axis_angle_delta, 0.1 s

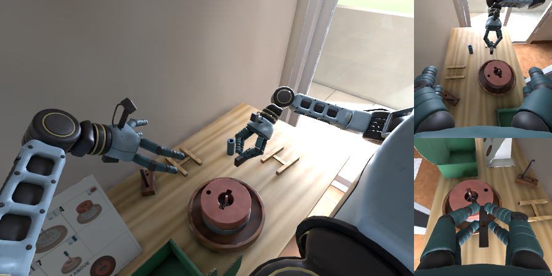R 442 -84 201, -3 77 -64, 100 5 0, 6, tips 19 -12 130, 19 10 129, -19 15 131, -19 -14 130. L 478 178 373, 5 -79 -61, -100 -6 1, 112, tips 19 81 122, 19 -81 122, -19 -81 122, -19 81 122. Base. Camera 102 302 737, 60 -43 -68, -60 -80 -3

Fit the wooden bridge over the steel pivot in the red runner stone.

right position: 0.0 0.0 0.0; gripper: 0.0; thumb: 0.0 0.6 -0.3; index: 0.0 -0.8 -0.4; middle: 0.0 -1.4 -0.6; ring: 0.0 1.4 -0.6
left position: 0.0 0.0 0.0; thumb: 0.0 0.0 0.0; index: 0.0 0.1 0.0; middle: 0.0 0.1 0.0; ring: 0.0 0.0 0.0
base: -0.5 -1.3 6.7
